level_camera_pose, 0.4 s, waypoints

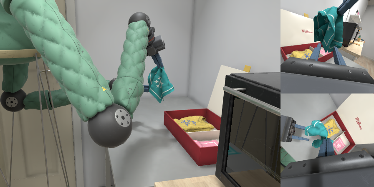R 90 166 1102, 45 84 31, 89 -41 -18, 2. L 48 292 1163, 80 -9 -59, -59 0 -80, 40. Base. Camera 506, 0 26 97, 100 -1 0
R522542526545584531589459482002 L512573541580491441441500420040 B500500500

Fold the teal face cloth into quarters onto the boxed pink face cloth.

R522542526544584531590459483003 L515573539581491442441500419040
